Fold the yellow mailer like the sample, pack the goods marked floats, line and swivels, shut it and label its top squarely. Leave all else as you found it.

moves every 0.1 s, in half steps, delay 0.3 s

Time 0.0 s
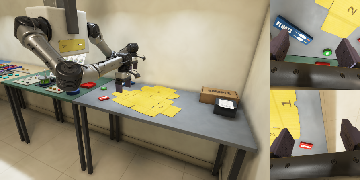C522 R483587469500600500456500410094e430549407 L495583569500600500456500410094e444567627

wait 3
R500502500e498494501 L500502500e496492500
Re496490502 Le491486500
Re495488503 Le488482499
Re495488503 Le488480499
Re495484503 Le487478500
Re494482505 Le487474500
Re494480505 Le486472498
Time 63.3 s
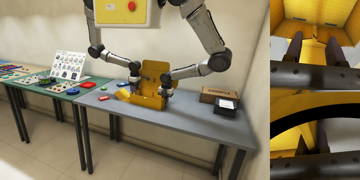C522 R553620491500600500588500453010e607535444 L500609519500600500453500412047e427539548

R501524497
R501532497
R503532496499500498507
R505530496497500493500
R508530494491500486515
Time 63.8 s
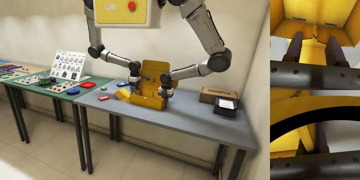C522 R553621491500600500588500453009e606535444 L500609519500600500453500412047e427539548

R512528492491500482500
R514524491491500482510
R514526491490500480500
R512526492491500482500
R510530493492500488500
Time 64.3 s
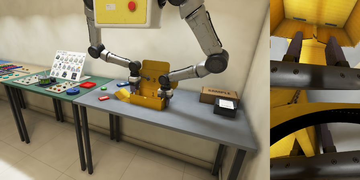C522 R554623491508600495588490454028e604537445 L500609519500600500453500412047e427539548

R506530495
R505530496
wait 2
R501512497501500502500 L496502502
R497500499504500509492 L495492503500498500460
R492496502508500516500 L492478506497490499460
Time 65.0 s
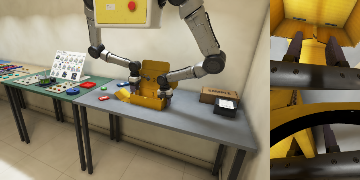C522 R555624490516598491587481454032e602539447 L500609519500600500453500412047e427539548

R490496503510500520488e519486489 L487468506496480500460
R493496503508500516500 L474474510495460498500
R495498504507500510477 L462488518492440497500
L451498523489428496460
R496502500501500502500 L450502524489422496467
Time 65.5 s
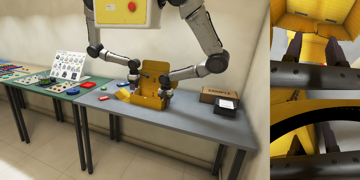C522 R553623490505600497588494454032e605537445 L499605520500600499460499408048e424539548

L450502524489420496500e430482474
L452502525489420496500
L450502526489422496500
L450504526489422496500
L449508527489426496500
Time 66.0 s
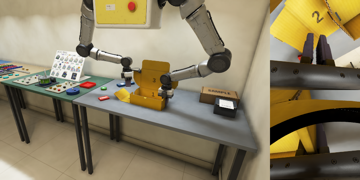C522 R553622491500600500588500453009e606536444 L487603526507599491525490404006e405536542

L449514527492436497500
L447530528495456498500
L447544528497476499500
L458542523497490499500
L472530516500496500500
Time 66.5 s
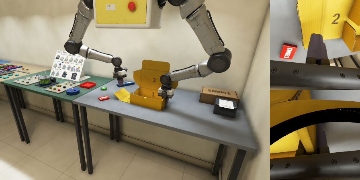C522 R553622491500600500588500453009e606536444 L473604533517598490581480444000e389530534

L486516507
hold
hold
hold
hold
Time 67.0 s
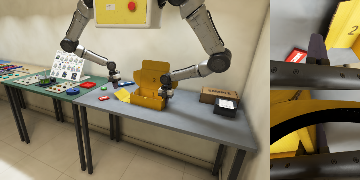C522 R553622491500600500588500453009e606536444 L463613539519598490587479455000e384527533

hold
R502502499
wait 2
L504512498
L509526496
L514542491
L515550490
L512544492
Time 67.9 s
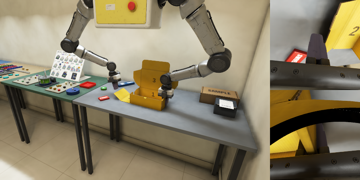C522 R553622491500600500588500453009e606536444 L464615538518598490587479454000e385528532

L510530493
L515506490
L523484489e507502505
L532466484499500498500e505502506
L541456480
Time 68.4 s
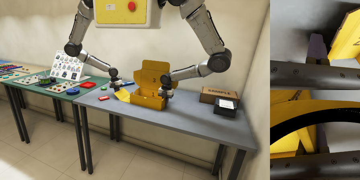C522 R553622491500600500589500453009e606536444 L467625536518598490587479454000e391534529

L548456475
L550456474
L544458476
L538460482500500500512
L532464484
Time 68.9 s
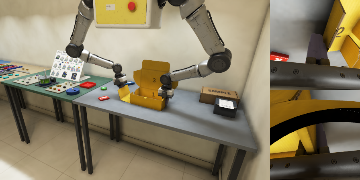C522 R553622491500600500589500453009e606536443 L477615531519598490586478454000e394536530

L532468484500500500526
L532476484501502502500
L532482484502500504540
L535488481503500505500
L535494481503500507540
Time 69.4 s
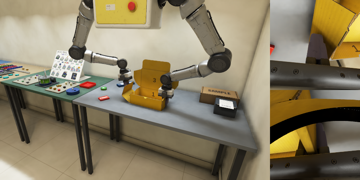C522 R553622491500600500589500453009e606536443 L487605526518598490586479454000e398539529

L535500481503500507500
L532506483504500509534
L524508486505500511500
L519510489505500511500
L519510489506500513500
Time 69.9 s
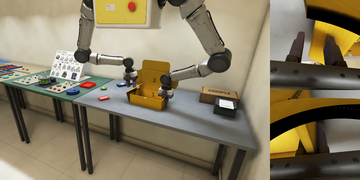C522 R553622491500600500588500453009e606536444 L496603521513599493587486454045e408544527

L521510488506500513500e541512498
L523514487504502509500
L522520490503502505500
L514514493
hold
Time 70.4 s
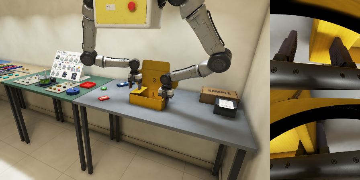C522 R553622491500600500589500453009e606536444 L502605518502600499588498453065e419549524

L498502501
hold
L500504500501500502494
L505516497
L510530493500500500484
L506536495
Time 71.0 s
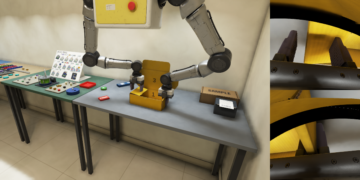C522 R553622491500600500589500453009e606536444 L504607517501600499588499453066e423550523

L498534501500500500484
L493530503
L493528503500500500490
R498502501 L493524503500500500490
L492518502499500498482
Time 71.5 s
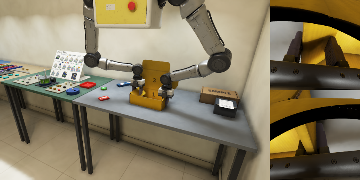C522 R553622491500600500588500453009e606536444 L505614516500600500588500453042e425551522

L488516503
L490514503
L492512502
L488514503500500500492
hold
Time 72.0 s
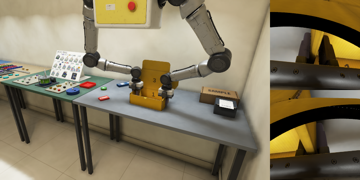C522 R553622491501600500588499453009e606536444 L503619518500600500588500453017e424551521

L494510501
L494518501
L494528501
L494532501
L494530501499500503507
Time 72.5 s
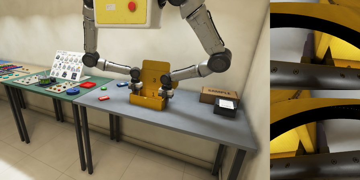C522 R553622491500600500588500453009e606536444 L502620518501600500588499453009e423550522

L490528503502500508500
L487528504506500513515
L483528506509500518500
L481528507510500522521e526504503
L483528506510500522500
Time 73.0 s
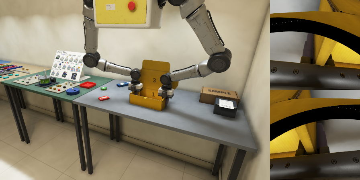C522 R553622491500600500588500453009e606536444 L502623518499600501588501453010e424551521

L483528506510500520500
L487532504
hold
L490530503503500505500
hold
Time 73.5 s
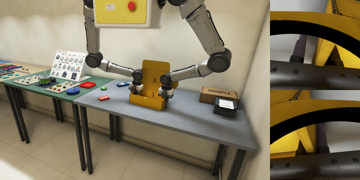C522 R553622491501600500588499453009e606536444 L500623519485599508587517454032e429552521

hold
R497502499500500500521 L496512500498500496500
R499500498500500500523 L497496499496500491500
R499490498 L497484499497500493500
R499472498 L499470498497500495500
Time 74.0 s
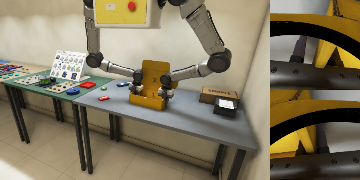C522 R553622491501600500588499453009e606536444 L499624520484598509587518454032e429552521

R500444500 L505446497496500491500
R503424501501498502510 L504426500494502487540
R502414499505488502500 L492428511492506488540
R504410498511476504500e543458493 L476440525493510490540e453476536
R508412498519460507500e551448491 L455466544497514493540e442466546
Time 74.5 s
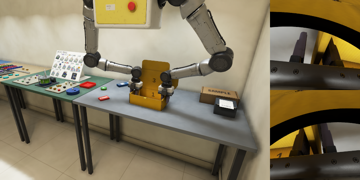C522 R553616491501600500588499453029e608534442 L500616519492600504588509453032e424551522

R511418499524448508500e552440484 L438490561498520496532
R509422496526442508500e549434478 L430504567499522498500
R509426496529440508500 L431508573500522500500
R514432502529438510500 L443510583500522500500
R518440509529438508500 L459508591500520500500
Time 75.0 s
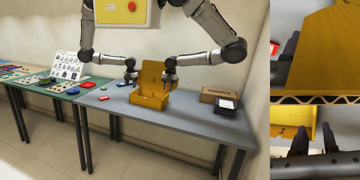C522 R555592490494599512598508480030e620521439 L491604528500600500582500443060e410543532

R524452522529438508500 L475508599500516500500
R528464531527438509500 L484506605500514500500
R533472537528438511500 L492506608500514500500
R534478539529438510500 L492506608500514500500
R533482537526442508500 L491506606500514500500
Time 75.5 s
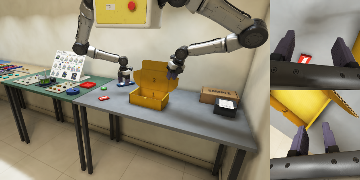C522 R559574492474592529591513540030e632502433 L478606551500600500570499429074e401532543

R529482533523450507500 L491506605500514500500
R521486525518464505500 L494504598500512500500
R511492514511478504500 L494504585500510500500
R504498505505488502500 L494504561503508501500
L496504538
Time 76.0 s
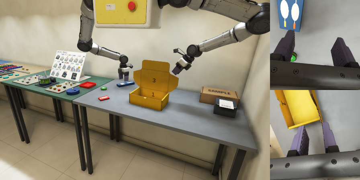C522 R568568502450581530556503583030e638488436 L476607580501600499560499420074e406527554

L499502516500502500500
hold
R498500501
hold
hold
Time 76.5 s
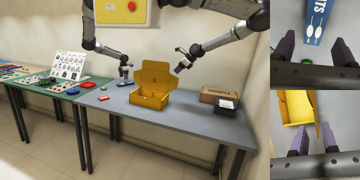C522 R569567504446579529547499588030e638486437 L475608595500600499555499416074e411526558

hold
L506514504
L512530507
L520546510
L521554512
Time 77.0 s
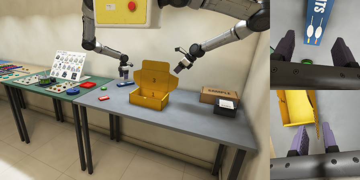C522 R569567504446579529547500588030e638486437 L475608595500600500555499416074e411526558

L513554509501500502500
L504548505
L500536500
L499524498
L500512500
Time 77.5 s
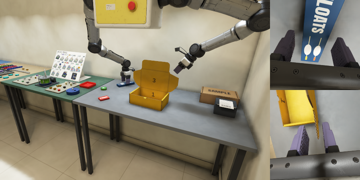C522 R569567504446579529547500588030e638486437 L479621598500600499555500416074e422531557

hold
hold
L500500500502500499474
hold
hold
hold
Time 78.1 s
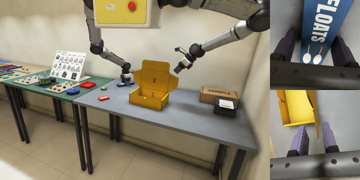C522 R569567504446579529547500588030e638486437 L479626598500600500555500416074e427533556

hold
hold
hold
hold
hold
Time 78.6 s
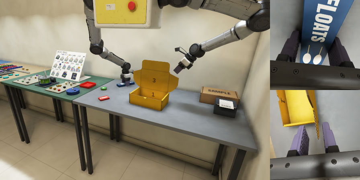C522 R569567504446579529547500588030e638486437 L479626598500600500555500416054e426533556

hold
L500486500e489490510
Re503494505 L499470498
L496454491500504500500
L498444477500506500500
L494444452498510501500
L491452431498516501500
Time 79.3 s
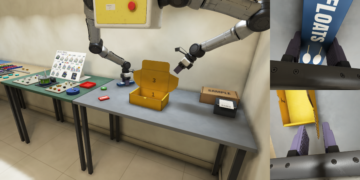C522 R569567504446579529547500588030e638486438 L479623597500600501555501416049e424531557

L489464412500522500500
L488472401500524500500
L488476397498522501500
L489476399497522499500
L487476400499524498500
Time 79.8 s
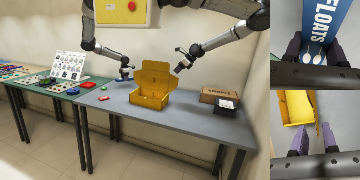C522 R569567504446579529547500588030e638485438 L477609583500600501544501410049e409527556

L486476398500524500500
L486476398498524501500
L490476401498524501500e480498485
L499478405500524500500
L514482413500522500500
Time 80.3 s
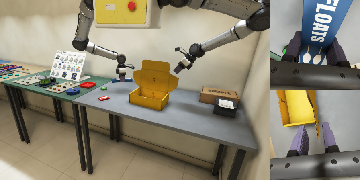C522 R569567504446579529547500588030e638485438 L473602555500600501523501403049e397525550

L539490425498524501500
L563496438500524500500
L584500448500526500500
L592504451498526501500
L595506454500526500500
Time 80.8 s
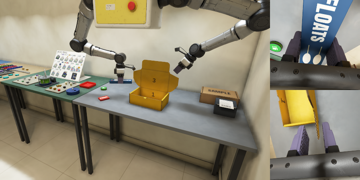C522 R569567504446579529547500588030e638485438 L475597530500600500500500400049e398529545

L596504456500524500500e602536495
L594504455500524500500e602528495
L595504457500526500500
L592508456499524498500
L586512458499522498500
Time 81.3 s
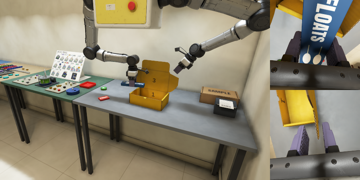C522 R569567504446579529547500588030e638485438 L499598517500600500477500403049e423541543

L568520467500518500500
L550528476500514500500
L527530487500508500500
L509524496
L500514500
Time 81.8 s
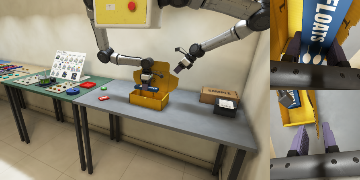C522 R569567504446579529547500588030e638485438 L523601505500600500456500410049e448546538

hold
hold
hold
L503514505
L508532512
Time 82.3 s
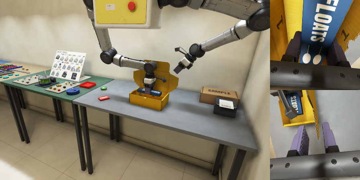C522 R569567504446579529547500588030e638485438 L526606504500600500453500412049e452547535

L511552519
L511562523
L510560520499500498500
L506548513
L503532505
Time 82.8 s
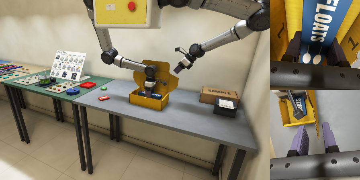C522 R569567504446579529547500588030e638485438 L528615507500600500453500412049e454547534

L501520502500500500513
hold
L500502500
hold
L500498500
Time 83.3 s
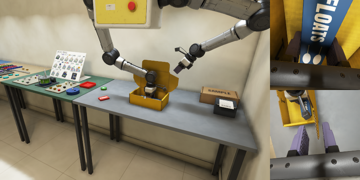C522 R569567504446579529547500588030e638485438 L529625509500600500453500412049e456548531

L498486496
L497472495
L493450490
L490430485e484492523
L484416481500496500500
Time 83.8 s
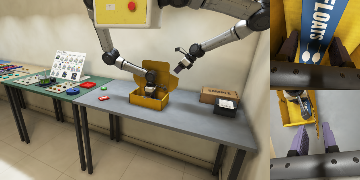C522 R569567504446579529547500588030e638485438 L529623508500600500453500412062e456548532

L479418484500488500532
L465434488501476502500
L453454494499462503500
L443474501498448501500
L434486505500438500500
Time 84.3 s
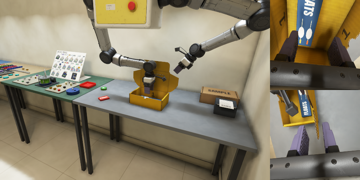C522 R569567504446579529547500588030e638485438 L525603504501600500459500409062e451547536

L430490507500436500500
L430492507500436500500
L432492506501436502500
L432490506501436502500
L430490507500436500500e423490469
